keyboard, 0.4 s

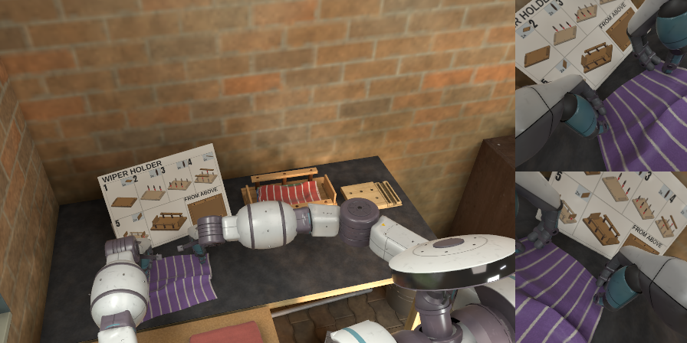R -210 1241 1056, 0 100 -2, -36 2 93, 15, tips 21 38 154, 30 73 154, 6 74 154. L -387 1241 997, 0 100 -1, 9 -1 -100, 15, tips 22 -39 154, 30 -74 154, 6 -75 154. Base. Camera 1261, -1 63 77, 100 1 0

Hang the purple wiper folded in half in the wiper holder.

R> a4 f1 w15 thumb 0 1 -1 index 1 2 1 L> a1 w5 x1 thumb -1 -1 0 index 0 -1 0
